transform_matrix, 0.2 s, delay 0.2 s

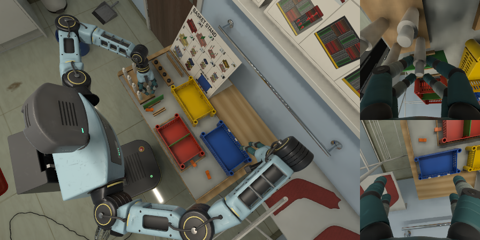R 574 -286 369, 0 0 -100, 0 100 0, 112, tips 19 -66 131, 19 66 131, -19 66 131, -19 -66 131. L 339 258 103, -4 -37 -93, 100 -9 0, 18, tips 19 17 131, 19 -17 131, -19 -15 131, -19 14 131. Base. Camera 271 -231 1066, 16 27 -95, 92 -39 4
right matrix: -1.000 0.000 -0.002 0.574 0.000 1.000 -0.001 -0.286 0.002 -0.001 -1.000 0.369; gripper: 0.112; thumb: 0.019 -0.066 0.131; index: 0.019 0.066 0.131; middle: -0.019 0.066 0.131; ring: -0.019 -0.066 0.131
left matrix: 0.084 0.996 -0.037 0.339 0.925 -0.091 -0.368 0.258 -0.370 -0.003 -0.929 0.103; gripper: 0.018; thumb: 0.019 0.017 0.131; index: 0.019 -0.017 0.131; middle: -0.019 -0.015 0.131; ring: -0.019 0.014 0.131
base: 0.000 0.000 0.000

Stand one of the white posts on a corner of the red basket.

right matrix: -1.000 0.000 -0.003 0.574 0.000 1.000 -0.001 -0.286 0.003 -0.001 -1.000 0.369
left matrix: 0.084 0.996 -0.037 0.340 0.925 -0.091 -0.369 0.257 -0.371 -0.003 -0.929 0.119; gripper: 0.001; thumb: 0.019 0.005 0.126; index: 0.019 0.001 0.123; middle: -0.019 0.002 0.124; ring: -0.019 -0.001 0.124
